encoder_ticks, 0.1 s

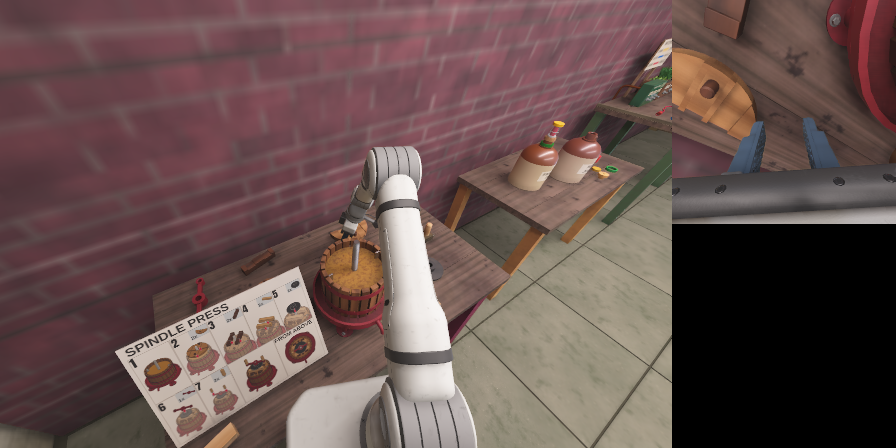R joints 5 55 85 25 36 91, 702 -5 87, 13 23 -96, -90 44 -1, 38. Torso joints 537. Base. Camera 5 138 833, 72 -11 -69, -15 -99 0
2109,2679,3014,2329,2457,3083,38,537,0,0,2048

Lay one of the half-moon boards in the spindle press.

2127,2712,2945,2308,2500,3092,38,537,0,0,2048
